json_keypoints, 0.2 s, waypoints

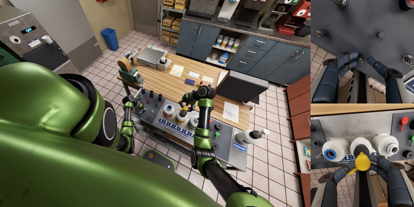R 523 8 245, 0 -5 -100, 3 -100 5, 29, tips 0 -23 144, 12 22 146, -12 23 147. L 407 366 25, -1 1 -100, 54 -84 -2, 21, tips 0 20 146, 12 -18 147, -12 -18 146. Base. Camera 93 34 933, 44 24 -86, 48 -88 0
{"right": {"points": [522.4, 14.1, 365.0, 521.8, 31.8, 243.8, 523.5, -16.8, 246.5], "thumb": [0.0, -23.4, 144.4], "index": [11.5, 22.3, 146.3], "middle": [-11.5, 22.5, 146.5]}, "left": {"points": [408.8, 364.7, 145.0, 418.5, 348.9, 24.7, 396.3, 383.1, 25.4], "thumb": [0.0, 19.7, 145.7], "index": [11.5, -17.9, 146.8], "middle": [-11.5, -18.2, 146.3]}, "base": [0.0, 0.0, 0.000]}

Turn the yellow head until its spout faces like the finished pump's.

{"right": {"points": [520.8, 13.9, 365.0, 518.3, 23.7, 244.2, 526.3, -9.1, 246.1], "thumb": [0.0, -12.4, 140.9], "index": [11.5, 13.1, 143.5], "middle": [-11.5, 12.3, 143.6]}, "left": {"points": [408.7, 364.6, 145.1, 418.4, 348.7, 24.8, 396.1, 383.2, 25.5], "thumb": [0.0, 20.0, 145.8], "index": [11.5, -18.3, 146.9], "middle": [-11.5, -18.4, 146.8]}}
